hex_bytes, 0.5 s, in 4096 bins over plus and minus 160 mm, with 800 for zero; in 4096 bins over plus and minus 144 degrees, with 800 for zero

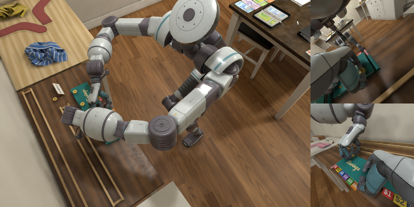R -271 1196 736, 51 77 -39, -58 -2 -81, 5, tips 27 40 132, 26 78 134, 9 54 91. L -264 1194 596, 0 100 0, -92 0 -40, 7, tips 28 -38 133, 26 -76 135, 9 -56 79. Camera 1218, 1 83 55, 100 -1 0

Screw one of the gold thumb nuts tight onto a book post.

801801801800800800ED47FC7EE7FE80080080080080080080A7EE7F480480086BFFF7F286A82A7E579883F800800800
